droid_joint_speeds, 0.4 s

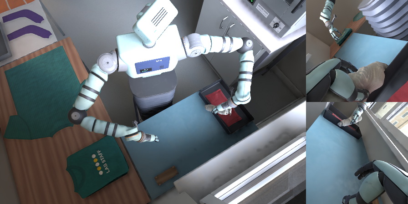R joints 67 57 -79 109 90 -43 7, 431 -91 128, 0 0 -100, 34 94 0, 52, tips 13 7 104, 18 72 105, 4 72 106. L joints 5 83 -23 105 133 -64 -58, 339 375 108, 1 -1 -100, -23 97 -1, 34, tips 13 -16 105, 17 -73 105, 3 -51 107. Torso joints 312. Base. Camera 598 -79 1258, -33 4 -94, 21 98 -3

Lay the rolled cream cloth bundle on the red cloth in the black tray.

[0.00, 0.00, 0.00, 0.00, 0.00, 0.00, 0.00, 0.36, 0.000, 0.000, 0.000, 0.000, 0.000, 0.000, 0.000, 0.000, 0.000, -0.24, -0.10, 0.09, -0.41, 0.21, -0.25, -0.56, 0.66, 0.000, 0.000, 0.000, 0.000, 0.017, 0.000, 0.000, 0.000, 0.000, 0.000, 0.000, 0.000, 0.000]
